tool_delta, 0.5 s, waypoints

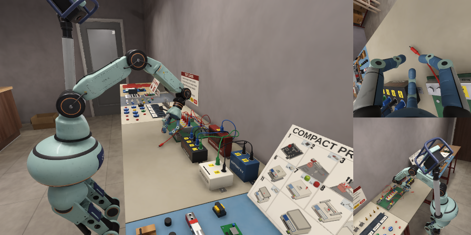R -64 421 981, -41 75 -53, 50 66 56, 32, tips 0 -24 146, 21 13 146, -21 12 146. Base. Camera 499, 0 33 94, 100 1 0

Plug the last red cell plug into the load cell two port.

R499511518504502497499t500500500i500500500m500500500 B500500500
